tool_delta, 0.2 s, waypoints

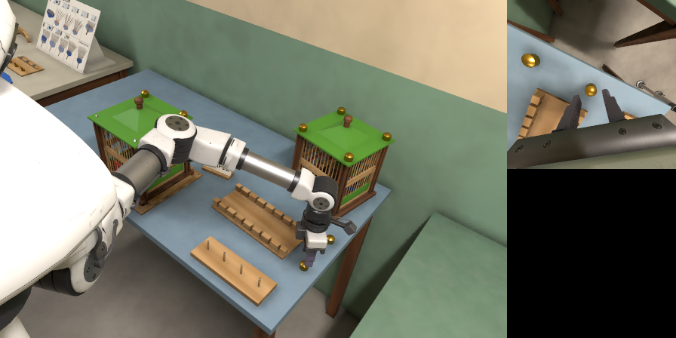R 202 833 684, 0 100 1, 0 1 -100, 39. Base. Camera 889, 4 63 78, 100 -7 0

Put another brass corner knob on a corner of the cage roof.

R498498512499500500500 B500500500
